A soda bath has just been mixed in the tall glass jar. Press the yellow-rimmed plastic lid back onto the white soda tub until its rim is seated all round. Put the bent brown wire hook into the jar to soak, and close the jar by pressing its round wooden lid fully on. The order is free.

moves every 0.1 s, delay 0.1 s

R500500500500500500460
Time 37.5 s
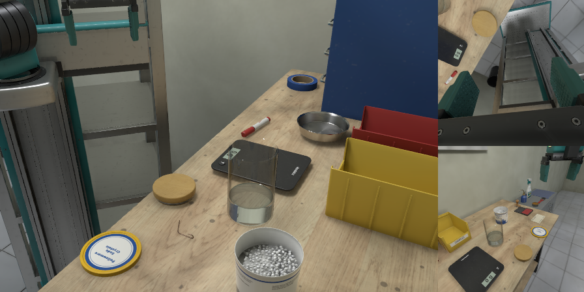C530 R452549432500600500404500471094e390466468

R502505499500500500460
R505514497500499500460
R510527493500498500500
R515538490500497500500
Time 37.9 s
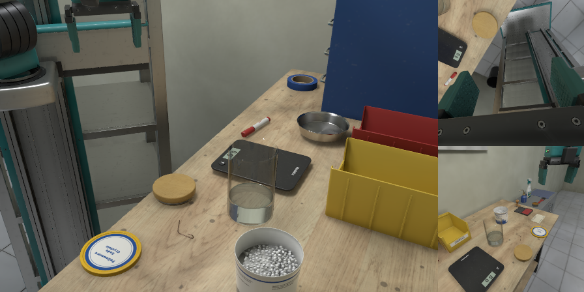C530 R453554431500600500404500470084e393466466

R518544488500496500469
R518546488500496500500
R518546488500496499500
R519547488500496499500
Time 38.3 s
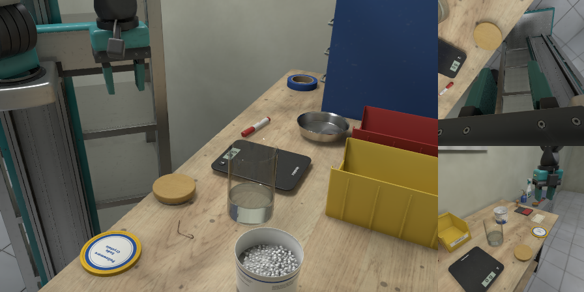C530 R462575426500600500407500464042e413471454

R519548487499496500500
R519548487499496500500
R519547487500496499500
R519547487500496499500
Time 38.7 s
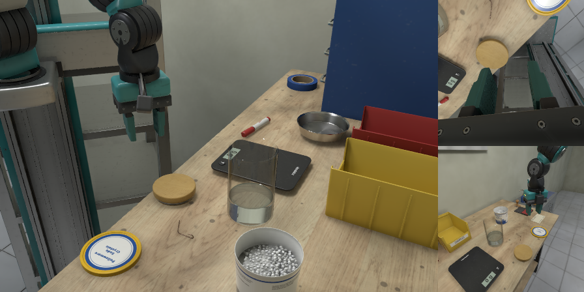C530 R470596420500600500409500459042e432482443

R518546487500496500500
R518547488500496500500
R518547487499497499500
R518546487499497499500
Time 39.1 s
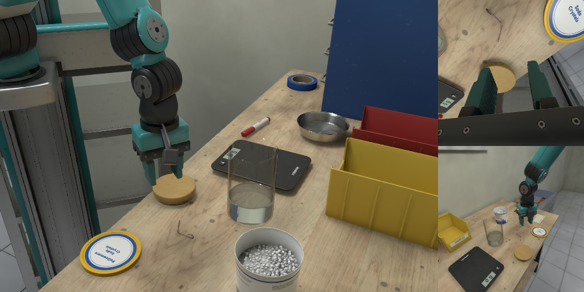C530 R478617415500600500411500454042e446498434

R515538489500497500500
R511528492500497500500
R507516496
R503506498
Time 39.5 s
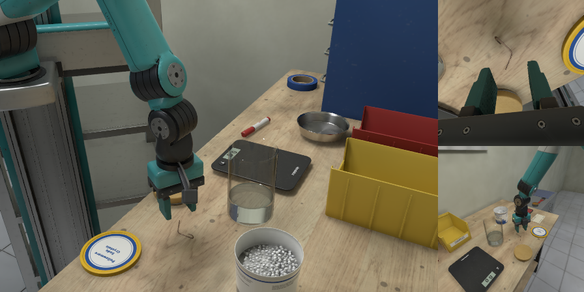C530 R483630411499600500413500450042e453510429

hold
hold
R500501500
R500508501
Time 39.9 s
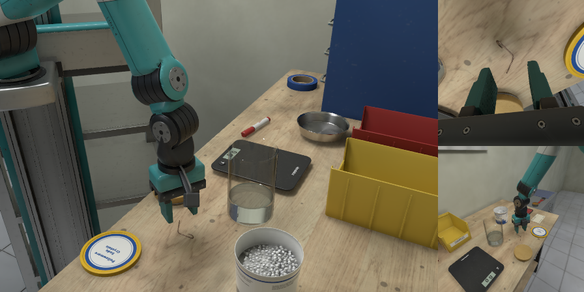C530 R483630411500600500413500451042e453510429

R500516502500499500500
R499523502
R499525502500499500500
R499520501500499500500
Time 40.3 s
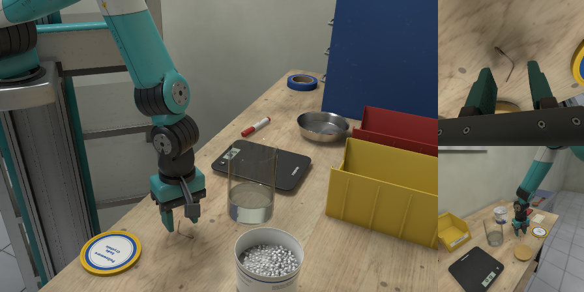C530 R483639412500600500414500449042e456517428

R500512501
R500507500
R500506500
hold
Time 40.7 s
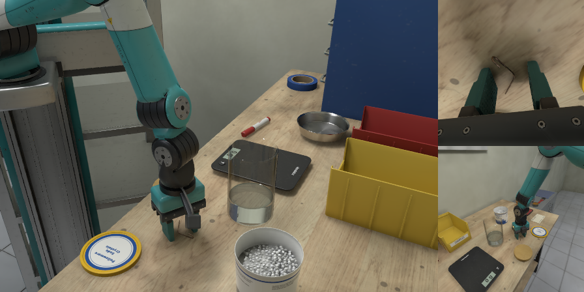C530 R483643412500600500414500449042e458521427

hold
R499501500500500500480
hold
hold
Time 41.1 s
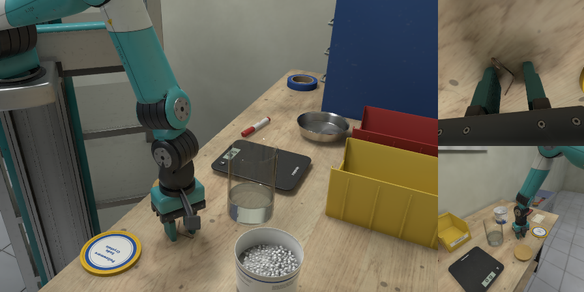C530 R482643412500600500414500449022e457521427

hold
R501501501500500500488
hold
hold
